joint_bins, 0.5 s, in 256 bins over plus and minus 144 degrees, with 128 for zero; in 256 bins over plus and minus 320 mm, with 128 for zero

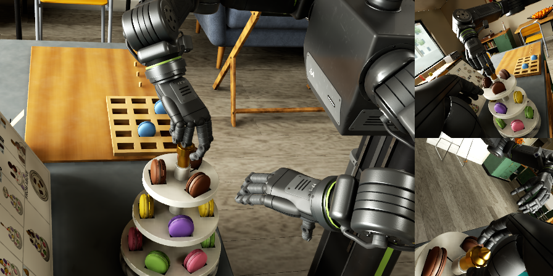R joints 96 -6 -86 63 125 -74 -59, 434 190 273, 0 0 -100, -58 82 0, 34, tips 13 16 105, 20 62 105, 5 63 106, -8 34 55, -18 32 49. L joints -49 69 70 114 128 -80 -33, 336 377 297, -3 -36 -93, -66 71 -25, 81, tips 13 10 103, 18 -89 104, 3 -90 105, -11 -90 102, -24 -88 86. Torso joints 769. Base. Camera 616 906 804, -24 -79 -57, -97 19 14

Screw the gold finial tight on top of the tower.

128 128 128 128 128 128 128 79 128 130 128 128 126 128 128 126 128 128 128 128 128 128 128 128 128 128 128 128 128 128 255 128 128 128 128 128 128 128 128 128 128 128 128 128 128 128 128 128 128 128
